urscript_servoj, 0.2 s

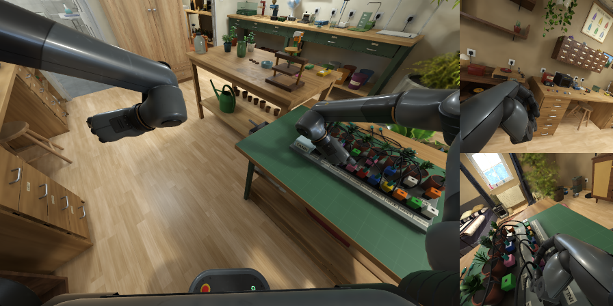R joints 95 63 -122 76 -97 98 41, 517 -472 74, 28 -78 -56, -96 -17 -23, 0, tips 16 34 107, 25 57 109, 6 45 63, -14 43 56. L joints 137 59 -135 111 -96 110 20, 485 325 264, 57 61 -55, 66 -74 -13, 0, tips 13 -48 102, 24 -45 104, 6 -44 68, -13 -41 60. Torso joints 513. Base. Head -1 47. Camera 130 -2 527, 68 -2 -74, -3 -100 0
servoj([1.6641, 1.0988, -2.1361, 1.3264, -1.6886, 1.7191, 0.7173]) # right
rq_move(255) # right
set_thumb([0.016, 0.034, 0.107]) # right
set_index([0.025, 0.057, 0.109]) # right
set_middle([0.006, 0.045, 0.063]) # right
set_ring([-0.014, 0.043, 0.056]) # right
servoj([2.3842, 1.0228, -2.3563, 1.9430, -1.6706, 1.9119, 0.3560]) # left
rq_move(255) # left
set_thumb([0.013, -0.048, 0.102]) # left
set_index([0.024, -0.045, 0.104]) # left
set_middle([0.006, -0.044, 0.068]) # left
set_ring([-0.013, -0.041, 0.060]) # left
set_torso([0.513])
set_base([0.000, 0.000, 0.0000])
set_head([-0.0259, 0.8275])

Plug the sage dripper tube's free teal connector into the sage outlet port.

servoj([1.6508, 1.0920, -2.1352, 1.3208, -1.6896, 1.7098, 0.7221]) # right
rq_move(254) # right
set_thumb([0.018, 0.041, 0.104]) # right
set_index([0.024, 0.049, 0.105]) # right
set_ring([-0.013, 0.044, 0.056]) # right
servoj([2.3833, 1.0214, -2.3558, 1.9415, -1.6703, 1.9120, 0.3556]) # left
set_thumb([0.015, -0.044, 0.105]) # left
set_index([0.024, -0.049, 0.107]) # left
set_middle([0.006, -0.044, 0.065]) # left
set_ring([-0.013, -0.042, 0.058]) # left
